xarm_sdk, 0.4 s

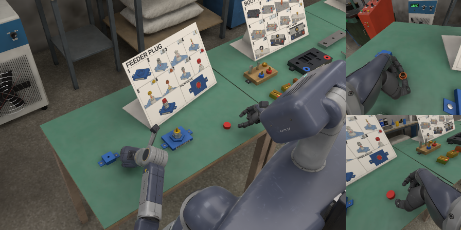R 460 -313 52, 54 46 -71, 65 -76 0, 27, tips 16 18 124, 15 76 125, 6 43 75, -10 40 66, -21 39 59. L 596 105 -3, 34 -39 -86, -76 -65 0, 10, tips 18 -28 107, 18 -63 108, 6 -43 74, -10 -40 66, -21 -39 60. Base. Camera -155 479 1051, 57 -42 -71, -59 -81 0
right.set_servo_cartesian([460.4, -313.0, 52.4, 179.7, -45.1, 40.7])
right.set_gripper_position(239)
right.move_thumb(15.5, 17.7, 124.3)
right.move_index(15.3, 75.8, 125.2)
right.move_middle(6.2, 43.4, 74.7)
right.move_ring(-9.9, 40.4, 66.2)
right.move_little(-20.7, 39.1, 59.3)
left.set_servo_cartesian([595.8, 105.3, -2.8, 179.9, -31.1, -49.2])
left.set_gripper_position(88)
left.move_thumb(17.6, -28.4, 106.8)
left.move_index(18.0, -63.3, 108.2)
left.move_middle(6.4, -43.3, 74.2)
left.move_ring(-9.8, -40.3, 65.9)
left.move_little(-20.9, -38.6, 59.8)
base.move(0.0, 0.0, 0.0)

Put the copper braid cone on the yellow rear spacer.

right.set_servo_cartesian([460.5, -312.9, 52.4, 179.7, -45.1, 40.7])
right.set_gripper_position(240)
right.move_thumb(15.4, 17.6, 124.4)
right.move_index(15.2, 76.0, 125.2)
right.move_middle(6.1, 43.5, 75.1)
right.move_ring(-10.1, 40.3, 65.5)
right.move_little(-20.2, 39.1, 59.7)
left.set_servo_cartesian([594.6, 99.9, 16.7, 180.3, -30.9, -49.9])
left.set_gripper_position(0)
left.move_thumb(17.7, -33.0, 104.9)
left.move_index(19.0, -56.4, 105.3)
left.move_middle(6.4, -43.2, 71.2)
left.move_ring(-9.8, -40.3, 62.8)
left.move_little(-20.0, -38.7, 56.7)
base.move(0.0, -0.1, 0.0)
